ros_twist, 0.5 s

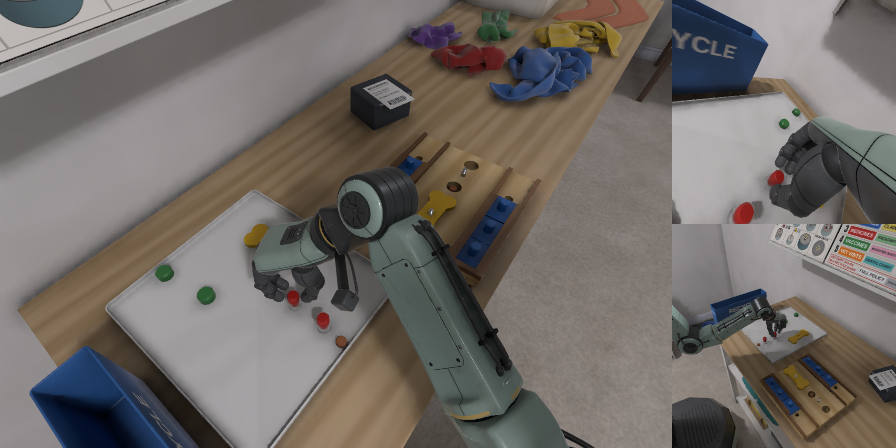R 624 -32 51, 0 0 -100, 87 50 0, 26, tips 19 34 148, 30 78 150, 8 79 150, -13 49 80. Base. Camera 362 101 573, 47 -42 -78, -69 -72 -3

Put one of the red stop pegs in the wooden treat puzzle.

twist: {linear: {x: -0.001, y: 0.001, z: -0.010}, angular: {x: 0.00, y: 0.00, z: 0.00}}
gripper: {position: 0.026}
thumb: {thumb_x: 0.000, thumb_y: 0.000, thumb_z: 0.000}
index: {index_x: 0.000, index_y: 0.000, index_z: 0.000}
middle: {middle_x: 0.000, middle_y: 0.000, middle_z: 0.000}
ring: {ring_x: 0.000, ring_y: 0.000, ring_z: 0.000}
cmd_vel: {linear: {x: 0.000, y: 0.000}, angular: {z: 0.000}}
